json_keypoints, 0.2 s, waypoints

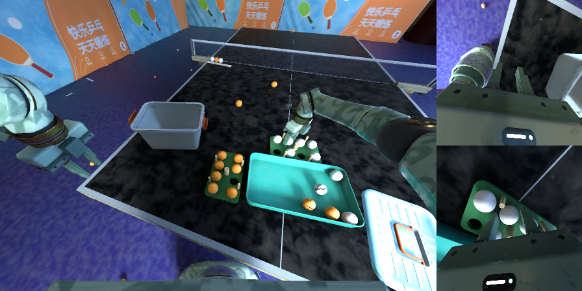R 634 -335 790, 0 0 -100, 56 -83 0, 46. L 380 348 959, 0 0 -100, 97 -22 0, 30. Base. Head 0 50. Camera 172 0 1300, 64 0 -77, 0 -100 0
{"right": {"points": [634.3, -335.5, 909.9, 615.8, -307.7, 790.0, 652.8, -362.8, 789.9]}, "left": {"points": [379.7, 348.2, 1079.4, 403.9, 342.7, 959.3, 355.3, 353.7, 959.4]}, "base": [0.0, 0.0, 0.000], "head": [0.001, 0.872]}

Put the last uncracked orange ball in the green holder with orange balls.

{"right": {"points": [632.8, -335.4, 932.3, 614.3, -307.7, 812.4, 651.3, -362.7, 812.3]}, "left": {"points": [379.5, 348.2, 1079.4, 403.7, 342.6, 959.4, 355.1, 353.7, 959.4]}, "base": [0.1, -0.1, 0.000]}
